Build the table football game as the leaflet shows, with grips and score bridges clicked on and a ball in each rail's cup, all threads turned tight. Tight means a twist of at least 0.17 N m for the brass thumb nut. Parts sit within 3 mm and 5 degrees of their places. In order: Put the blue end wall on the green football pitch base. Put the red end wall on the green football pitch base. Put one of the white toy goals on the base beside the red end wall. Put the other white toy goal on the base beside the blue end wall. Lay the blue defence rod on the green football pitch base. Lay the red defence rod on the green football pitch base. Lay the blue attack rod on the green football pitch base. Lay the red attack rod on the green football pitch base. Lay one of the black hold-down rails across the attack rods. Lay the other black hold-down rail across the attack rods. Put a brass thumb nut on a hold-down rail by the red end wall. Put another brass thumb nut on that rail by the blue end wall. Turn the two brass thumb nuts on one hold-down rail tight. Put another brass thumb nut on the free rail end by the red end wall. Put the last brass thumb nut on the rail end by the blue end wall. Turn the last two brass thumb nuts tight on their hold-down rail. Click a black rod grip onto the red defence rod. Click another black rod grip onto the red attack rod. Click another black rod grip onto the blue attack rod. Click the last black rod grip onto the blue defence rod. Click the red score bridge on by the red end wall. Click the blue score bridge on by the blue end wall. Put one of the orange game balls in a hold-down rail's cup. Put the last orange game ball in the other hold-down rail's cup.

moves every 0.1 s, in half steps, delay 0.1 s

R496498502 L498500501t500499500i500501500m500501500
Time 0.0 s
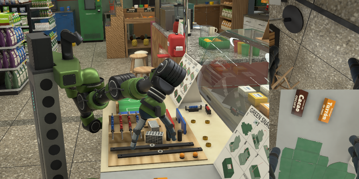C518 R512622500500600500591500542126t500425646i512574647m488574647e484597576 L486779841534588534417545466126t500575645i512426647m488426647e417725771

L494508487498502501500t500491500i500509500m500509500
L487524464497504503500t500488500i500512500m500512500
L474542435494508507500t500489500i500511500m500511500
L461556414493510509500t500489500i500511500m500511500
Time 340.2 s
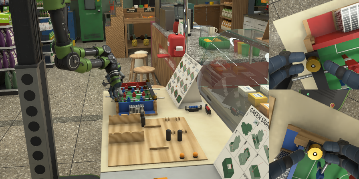C518 R467664722500600500446500584031t500475630i512523631m488524631e409589667 L459664812499600500595501470030t500524629i512477630m488476631e384588758

hold
hold
hold
hold
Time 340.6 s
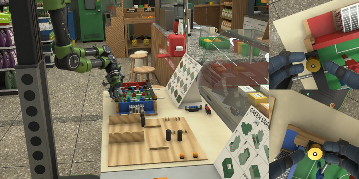C518 R467664722500600500446500584031t500475630i512523631m488524631e409589667 L459664812499600500595501470030t500524629i512477630m488476631e384588758

hold
hold
hold
hold
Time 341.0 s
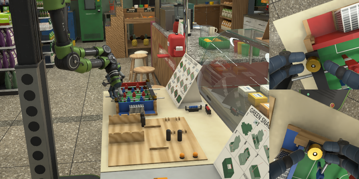C518 R467664722500600500446500584031t500475630i512523631m488524631e409589667 L459664812499600500595501470030t500524629i512477630m488476631e384588758

hold
hold
hold
hold
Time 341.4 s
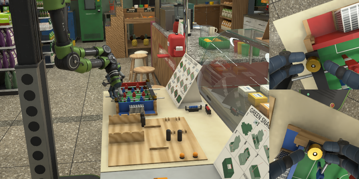C518 R467664722500600500446500584031t500475630i512523631m488524631e409589667 L459664812499600500595501470030t500524629i512477630m488476631e384588758

hold
hold
hold
hold
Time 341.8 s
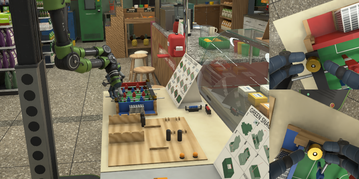C518 R467664722500600500446500584031t500475630i512523631m488524631e409589667 L459664812499600500595501470030t500524629i512477630m488476631e384588758

hold
hold
hold
hold
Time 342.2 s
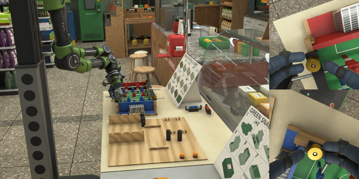C518 R467664722500600500446500584031t500475630i512523631m488524631e409589667 L459664812499600500595501470030t500524629i512477630m488476631e384588758

hold
hold
hold
hold
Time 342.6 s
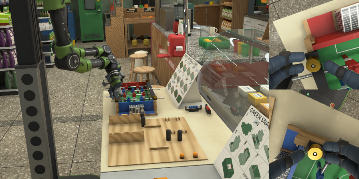C518 R467664722500600500446500584031t500475630i512523631m488524631e409589667 L459664812499600500595501470030t500524629i512477630m488476631e384588758

hold
hold
hold
hold
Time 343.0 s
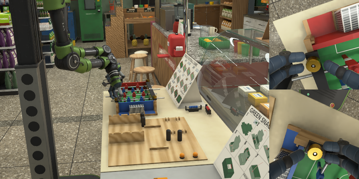C518 R467664722500600500446500584031t500475630i512523631m488524631e409589667 L459664812499600500595501470030t500524629i512477630m488476631e384588758

hold
hold
hold
hold
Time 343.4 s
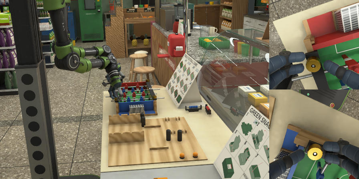C518 R467664722500600500446500584031t500475630i512523631m488524631e409589667 L459664812499600500595501470030t500524629i512477630m488476631e384588758

hold
hold
hold
hold
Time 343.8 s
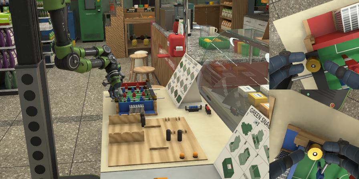C518 R467664722500600500446500584031t500475630i512523631m488524631e409589667 L459664812499600500595501470030t500524629i512477630m488476631e384588758

hold
hold
hold
hold
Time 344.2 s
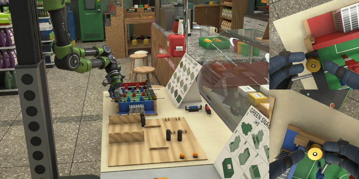C518 R467664722500600500446500584031t500475630i512523631m488524631e409589667 L459664812499600500595501470030t500524629i512477630m488476631e384588758

hold
hold
hold
hold
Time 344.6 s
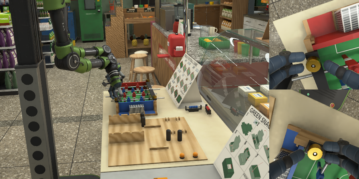C518 R467664722500600500446500584031t500475630i512523631m488524631e409589667 L459664812499600500595501470030t500524629i512477630m488476631e384588758

hold
hold
hold
hold
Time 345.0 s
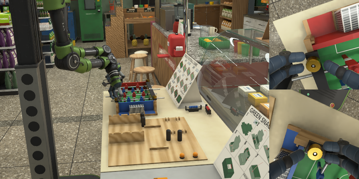C518 R467664722500600500446500584031t500475630i512523631m488524631e409589667 L459664812499600500595501470030t500524629i512477630m488476631e384588758

hold
hold
hold
hold
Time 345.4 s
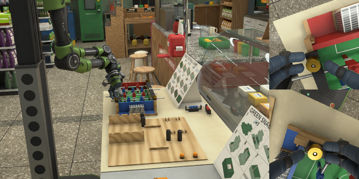C518 R467664722500600500446500584031t500475630i512523631m488524631e409589667 L459664812499600500595501470030t500524629i512477630m488476631e384588758

hold
hold
hold
hold
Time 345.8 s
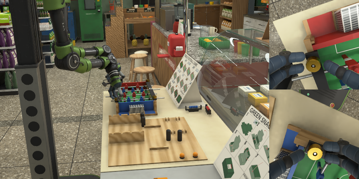C518 R467664722500600500446500584031t500475630i512523631m488524631e409589667 L459664812499600500595501470030t500524629i512477630m488476631e384588758

R497484499
R497470499m500499500
R497462499
R497464497
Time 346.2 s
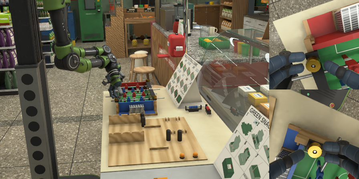C518 R467662722500600500446500584031t500475630i512523631m488524631e409589667 L459664812499600500595501470030t500524629i512477630m488476631e384588758

R499476498
hold
hold
hold
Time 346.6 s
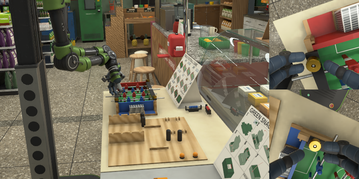C518 R466657721500600500446500584031t500475630i512523631m488523631e409589666 L459664812499600500595501470030t500524629i512477630m488476631e384588758

hold
hold
hold
Rt500498502i500502502m500502502
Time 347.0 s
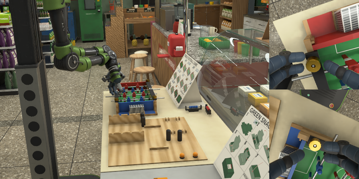C518 R467657722500600500446500584031t500475630i512523631m488523631e409589666 L459664812499600500595501470030t500524629i512477630m488476631e384588758

Rt500485512i500514511m500514511
Rt500467517i500533517m500533517
Rt500457512i500541512m500541512
Rt500469505i500535504m500534504
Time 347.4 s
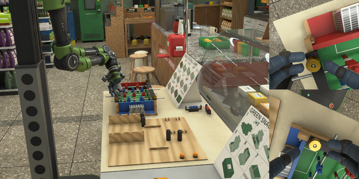C518 R467657722500600500446500584062t500460642i512539643m488539643e409589666 L459664812499600500595501470030t500524629i512477630m488476631e384588758

Ri500519499m500519499
Rt500492499i500509499m500509499
hold
Rt500497499i500501500
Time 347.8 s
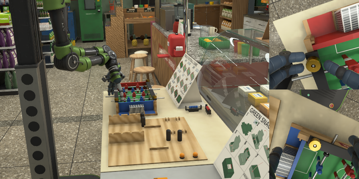C518 R467657722500600500446500584126t500428647i512573647m488573647e409589666 L459664812499600500595501470030t500524629i512477630m488476631e384588758

hold
hold
hold
hold
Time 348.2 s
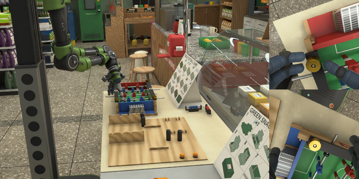C518 R467657722500600500446500584126t500425646i512574647m488574647e409589666 L459664812499600500595501470030t500524629i512477630m488476631e384588758

hold
hold
hold
hold
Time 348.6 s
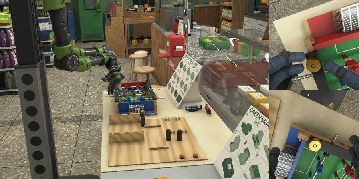C518 R467657722500600500446500584126t500425646i512574647m488574647e409589666 L459664812499600500595501470030t500524629i512477630m488476631e384588758

hold
hold
hold
hold
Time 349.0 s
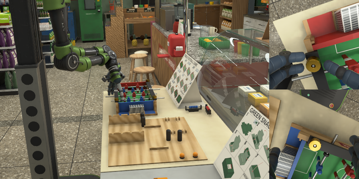C518 R467657722500600500446500584126t500425646i512574647m488574647e409589666 L459664812499600500595501470030t500524629i512477630m488476631e384588758

hold
hold
hold
hold
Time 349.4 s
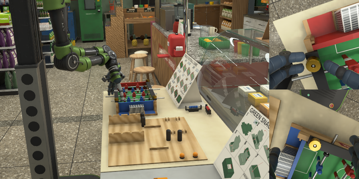C518 R467657722500600500446500584126t500425646i512574647m488574647e409589666 L459664812499600500595501470030t500524629i512477630m488476631e384588758

hold
hold
hold
hold
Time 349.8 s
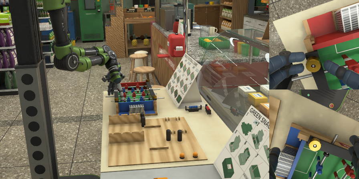C518 R467657722500600500446500584126t500425646i512574647m488574647e409589666 L459664812499600500595501470030t500524629i512477630m488476631e384588758

hold
R506502489502510504500t500504500i500496500m500495500 L497478497501502497500
R517506479506520508500t500512500i500488500m500488500 L494456501501500497500
R529508470510536513500 L489430516503492497500
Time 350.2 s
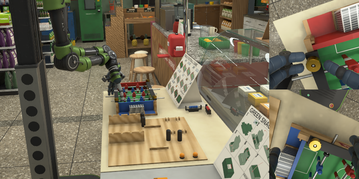C518 R467658721500600500448500585126t500426646i512573647m488573647e409589666 L459663812500600500595500469030t500524629i512477630m488476631e384588757

R533510466516548517500t500510499i500490499m500490499 L482410534506482498500t500503500i500497500m500498499
R536512463519560520500t500510499i500490499m500490499 L476394556508472499500
R538512462522570521500t500511500i500489500m500489500 L471384574511466500500m500498500
R538510462524576520500t500512500i500488500m500488500 L468382583511464500500
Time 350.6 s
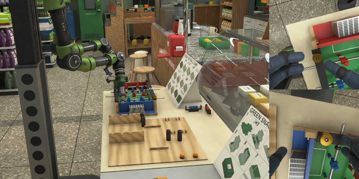C518 R473660716491599510473488596100t500440645i512558647m488558647e412588667 L457649818502600503598499478034t500526629i512475630m488475630e383588755

R533510460523578518500t500512500i500488500m500488500 L466382589513462499500
R530508459521580519500t500512500i500488500m500488500 L465382591513462501500
R526506460521580517500t500512500i500488500m500488500 L464384594513460501500
R524502459521580517500t500512500i500488500m500488500 L464386594512460502500
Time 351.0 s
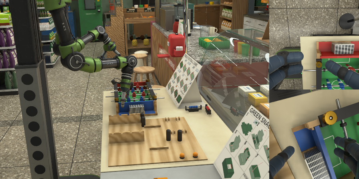C518 R479662710488595530522473594071t500455645i512544647m488544647e417588666 L451628834501599510600499501036t500527629i512474630m488474631e386588757

R521502458522580515500t500512500i500488500m500488500 L465386596512460503500
R520502456522580515500t500503500i500498500m500498500 L465386596512460503500
R519502457522580515500t500512497i500491498m500491498 L463388596513460505500
R516502456522580515500t500502500i500498500m500498500 L463388596513460505500
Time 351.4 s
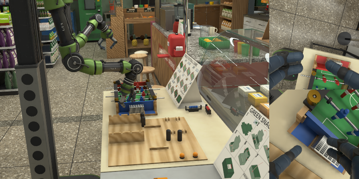C518 R484662703498589546567467567046t500468646i512532647m488531647e417588662 L445607851496598517597499525036t500527629i512474630m488474631e394589768

R513500455523580514500t500511498i500491499m500491499 L464388598513460505500
R512498453525580513500t500499501i500498501m500498501 L466388598511460506500
R512498451530578513500t500507499i500495499m500494499 L465388596511462506500
R511498450531578511500t500497501i500501500m500501500 L467392590509464507500
